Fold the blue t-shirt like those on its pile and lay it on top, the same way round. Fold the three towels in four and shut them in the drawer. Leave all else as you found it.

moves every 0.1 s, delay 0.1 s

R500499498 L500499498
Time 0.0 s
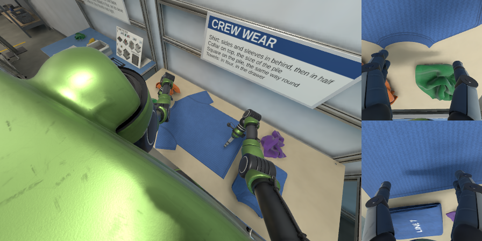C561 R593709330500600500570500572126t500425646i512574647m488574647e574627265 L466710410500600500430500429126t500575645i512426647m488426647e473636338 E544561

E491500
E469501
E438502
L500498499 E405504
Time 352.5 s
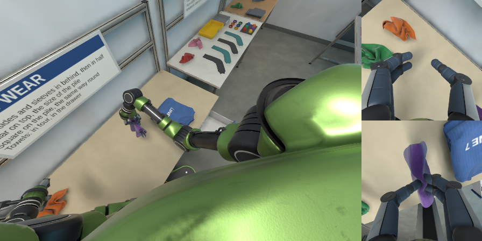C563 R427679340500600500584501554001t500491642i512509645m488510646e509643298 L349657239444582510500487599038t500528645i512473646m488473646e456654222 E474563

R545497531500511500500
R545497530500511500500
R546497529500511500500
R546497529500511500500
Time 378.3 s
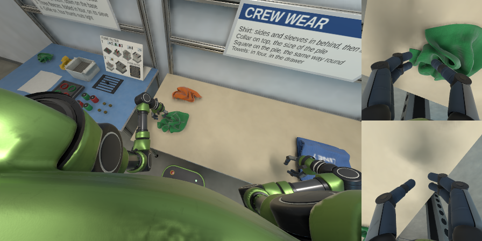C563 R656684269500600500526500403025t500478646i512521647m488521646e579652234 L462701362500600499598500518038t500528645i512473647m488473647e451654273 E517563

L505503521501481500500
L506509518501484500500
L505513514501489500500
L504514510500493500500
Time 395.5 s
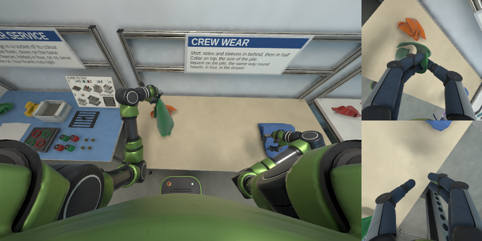C560 R639685312500600500553500415025t500478646i512521647m488521646e576653257 L465640368509588546581467548000t500510644i512497646m488498645e445653268 E500560

hold
hold
hold
hold
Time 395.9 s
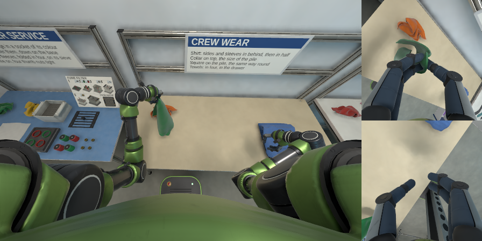C560 R639685312500600500553500415025t500478646i512521647m488521646e576653257 L465640368509588546581467548000t500510644i512497646m488498645e445653268 E500560

hold
hold
hold
hold
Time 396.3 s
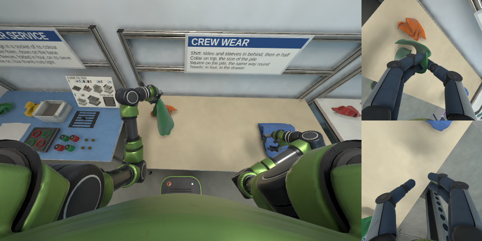C560 R639685312500600500553500415025t500478646i512521647m488521646e576653257 L465640368509588546581467548000t500510644i512497646m488498645e445653268 E500560

hold
hold
hold
hold
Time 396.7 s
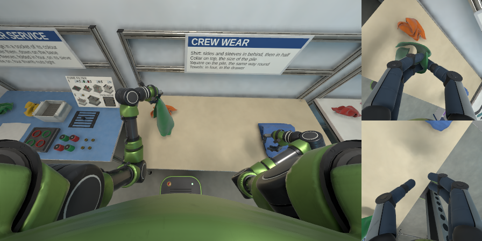C560 R639685312500600500553500415025t500478646i512521647m488521646e576653257 L465640368509588546581467548000t500510644i512497646m488498645e445653268 E500560

hold
L498499498501501501500
L497499497501503501500
L495499497502504501500
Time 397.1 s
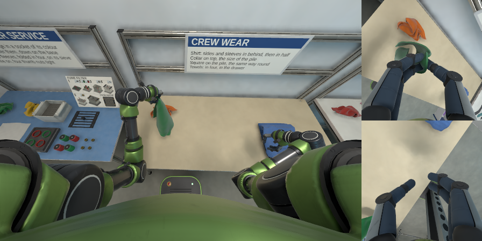C560 R639685312500600500553500415025t500478646i512521647m488521646e576653257 L465640368509588546581467548000t500510644i512497646m488498645e445653268 E500560

L494499496502506501500
L493499496502507501500
L492499495502509501500
L491499495503510501500
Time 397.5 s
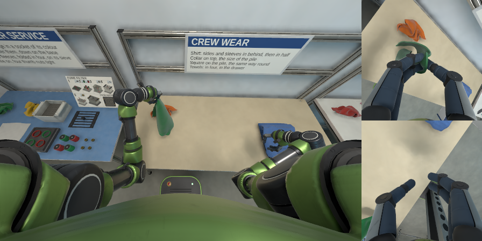C560 R639685312500600500553500415025t500478646i512521647m488521646e576653257 L463640368511587547585467542000t500510644i512497646m488498645e444653268 E500560

L491500495503511501500
L490500494503512502500
L490500494503512502500
L489499494503512502500
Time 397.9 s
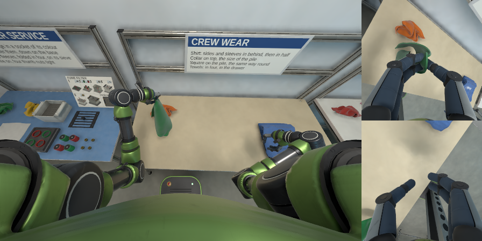C560 R639685312500600500553500415025t500478646i512521647m488521646e576653257 L461640366515586548589467530000t500510644i512497646m488498645e443653268 E500560

L489498494503512502500
L490499494503512502500
L490499494504512502500
L490499494504512502500
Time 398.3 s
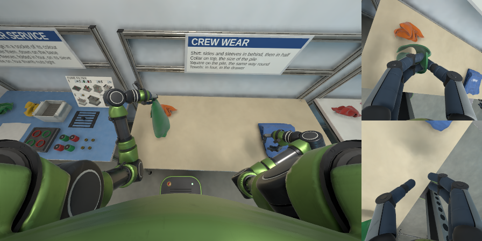C560 R639685312500600500553500415025t500478646i512521647m488521646e576653257 L458640365520585549593468517000t500510644i512497646m488498645e441653268 E500560

L489499494503512501500
L489499494503512501500
L489499495503512502500
L490499495503512502500
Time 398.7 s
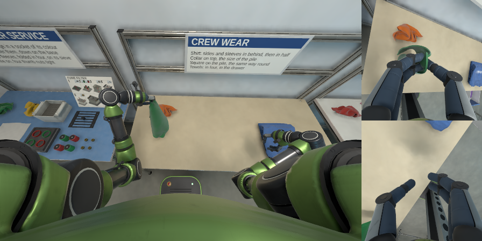C560 R639685312500600500553500415025t500478646i512521647m488521646e576653257 L455640363525583549595470502000t500510644i512497646m488498645e440652269 E500560

L490499495503512502500
L491499494503511502500
L491499494503510502500
L492499495503509501500
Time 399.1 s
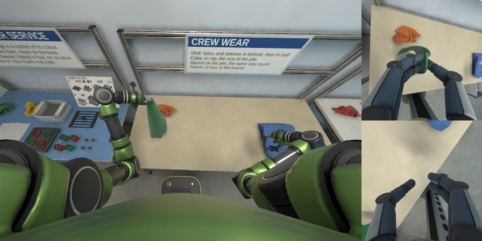C560 R639685312500600500553500415025t500478646i512521647m488521646e576653257 L452640362530582549595472488000t500510644i512497646m488498645e438652271 E500560

L493500496502508501500
L494499497502507501500
L496499497501505501500
L497499497
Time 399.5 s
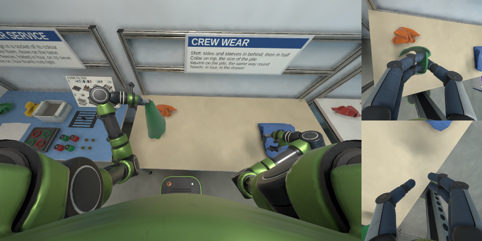C560 R639685312500600500553500415025t500478646i512521647m488521646e576653257 L450640361533581548594474479000t500510644i512497646m488498645e436651272 E500560

hold
L499500498500501500500
L499500499
hold
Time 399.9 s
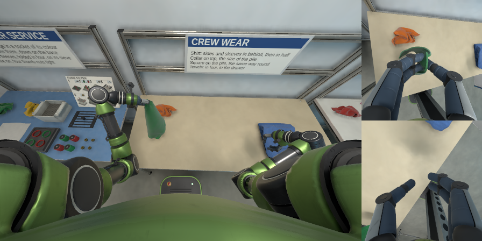C560 R639685312500600500553500415025t500478646i512521647m488521646e576653257 L449640360534581547594474476000t500510644i512497646m488498645e436651273 E500560

L499499499
hold
B501498499
B505488493
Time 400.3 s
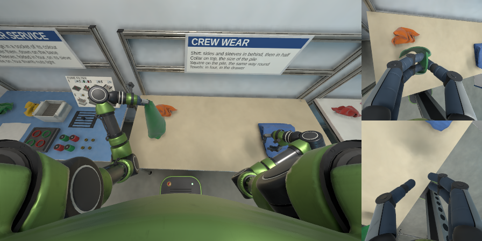C560 R639685312500600500553500415025t500478646i512521647m488521646e576653257 L449640360535581547594474476000t500510644i512497646m488498645e436651273 E500560

B512474484
B517461476
B520454472
L509499502500500501500 B520453471
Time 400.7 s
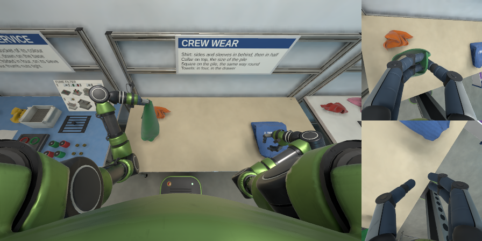C560 R641684313501600501553500415025t500478646i512521647m488521646e577653258 L451640361535581547593474475000t500510644i512497646m488498645e436651273 E500560

B518459474
L495499496 B513471481
B506486491
hold
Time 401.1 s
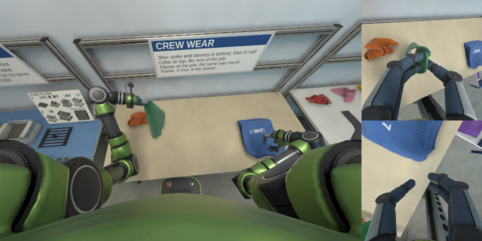C560 R636686311499600500553500415025t500478646i512521647m488521646e570653254 L447640359534581547594475476000t500510644i512497646m488498645e430651270 E500560

hold
hold
hold
hold
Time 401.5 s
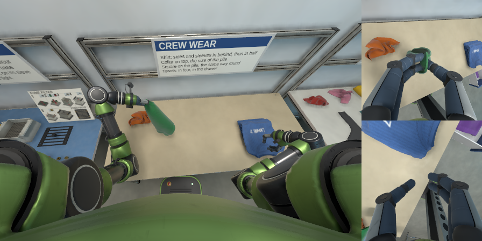C560 R640684313501600501553500415025t500478646i512521647m488521646e578653258 L450640361535581548593474476000t500510644i512497646m488498645e439651274 E500560

hold
hold
hold
hold
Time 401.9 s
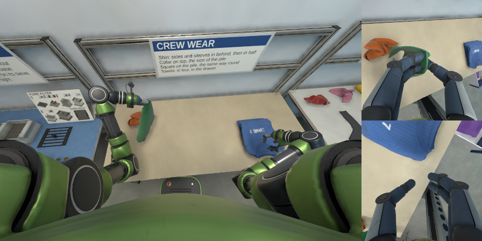C560 R638686312500600500553500415025t500478646i512521647m488521646e574653256 L449640360534581547594475476000t500510644i512497646m488498645e434651272 E500560

hold
hold
hold
hold
